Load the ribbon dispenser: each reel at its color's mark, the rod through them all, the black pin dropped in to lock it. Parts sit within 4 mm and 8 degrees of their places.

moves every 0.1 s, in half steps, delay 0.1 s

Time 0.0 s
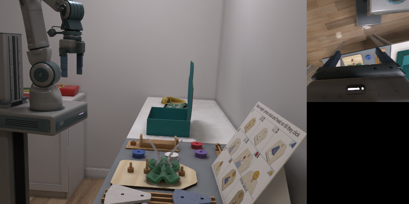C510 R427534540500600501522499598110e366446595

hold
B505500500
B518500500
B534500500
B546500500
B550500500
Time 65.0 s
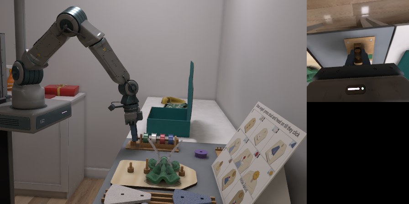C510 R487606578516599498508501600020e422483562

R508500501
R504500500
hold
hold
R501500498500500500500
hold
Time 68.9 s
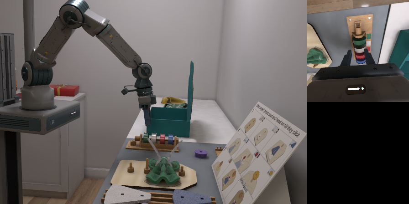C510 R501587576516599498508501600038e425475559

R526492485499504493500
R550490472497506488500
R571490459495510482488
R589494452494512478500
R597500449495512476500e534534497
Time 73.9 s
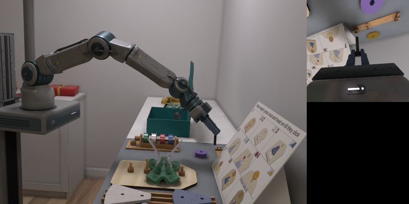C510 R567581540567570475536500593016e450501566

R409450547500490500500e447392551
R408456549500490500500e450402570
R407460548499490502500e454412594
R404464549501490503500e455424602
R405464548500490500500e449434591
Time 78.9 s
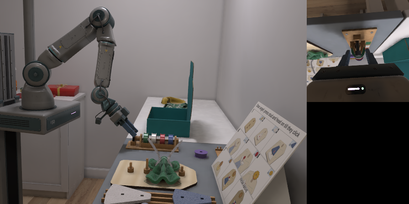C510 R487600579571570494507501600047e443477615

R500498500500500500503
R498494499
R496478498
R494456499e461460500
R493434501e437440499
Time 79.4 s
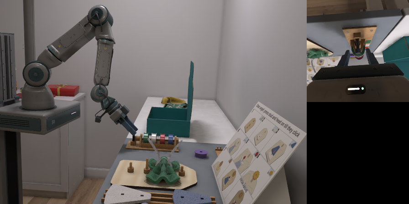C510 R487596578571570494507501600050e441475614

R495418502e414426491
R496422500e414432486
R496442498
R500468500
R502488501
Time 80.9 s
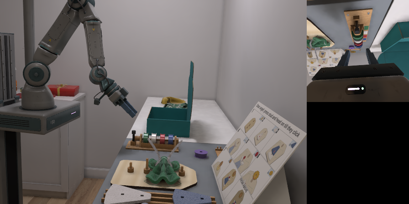C510 R485578579571570494507501600050e420458611

done
